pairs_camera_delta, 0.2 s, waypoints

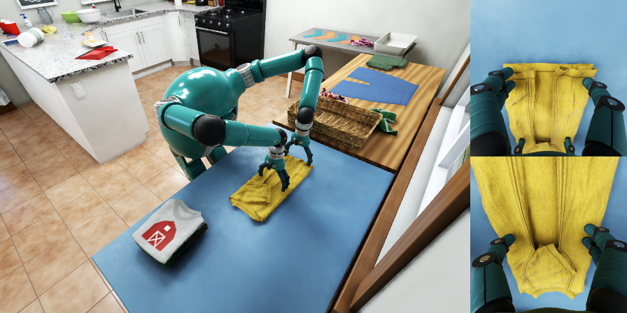R 166 105 1025, 3 75 66, 74 43 -52, 110, tips 0 -64 146, 12 63 147, -12 63 147. L 302 5 1130, 3 75 66, 73 44 -53, 110, tips 0 64 146, 12 -63 147, -12 -63 147. Base. Camera 1574, -3 -75 -66

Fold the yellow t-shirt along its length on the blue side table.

R: position x=+0 y=-16 z=-8 rotation rx=-0.2 ry=-2.4 rz=-1.9 grip=-15 thumb thumb_x=+0 thumb_y=+6 thumb_z=+0 index index_x=+0 index_y=-11 index_z=+0 middle middle_x=+0 middle_y=-11 middle_z=+0 | L: position x=+3 y=-11 z=-12 rotation rx=+0.2 ry=+3.1 rz=+2.8 grip=-15 thumb thumb_x=+0 thumb_y=-6 thumb_z=+0 index index_x=+0 index_y=+10 index_z=-1 middle middle_x=+0 middle_y=+11 middle_z=-1 | base forward=+0 left=+0 turn_left=+0.0
